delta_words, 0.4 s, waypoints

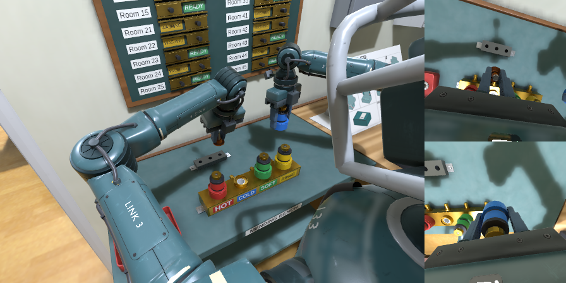R 199 395 634, -1 100 -1, 81 2 59, 53. L -8 387 552, -17 92 34, 90 0 44, 18. Base. Camera 552, -4 59 81, 100 7 0

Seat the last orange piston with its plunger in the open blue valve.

R up 1 close 8 L right 52 down 14 near 64 tipaway 0 close 17
